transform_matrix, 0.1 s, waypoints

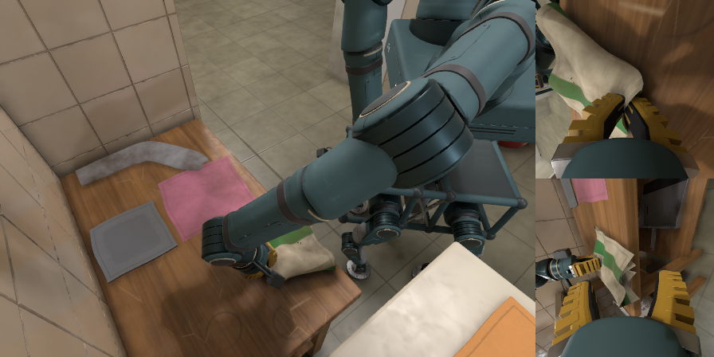R 332 290 600, 54 63 -57, -37 -43 -82, 71. L 445 456 577, -28 -28 -92, 63 67 -39, 1. Camera 367 764 1231, 12 -64 -76, -99 -16 -3
right matrix: 0.760 -0.367 0.536 0.332 -0.650 -0.430 0.627 0.290 0.000 -0.824 -0.566 0.600; gripper: 0.071
left matrix: -0.725 0.631 -0.275 0.445 0.688 0.670 -0.278 0.456 0.009 -0.391 -0.920 0.577; gripper: 0.001

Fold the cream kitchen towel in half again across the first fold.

right matrix: 0.760 -0.371 0.534 0.347 -0.650 -0.432 0.626 0.286 -0.002 -0.822 -0.569 0.581; gripper: 0.068
left matrix: -0.731 0.625 -0.274 0.437 0.682 0.671 -0.291 0.447 0.002 -0.400 -0.917 0.576
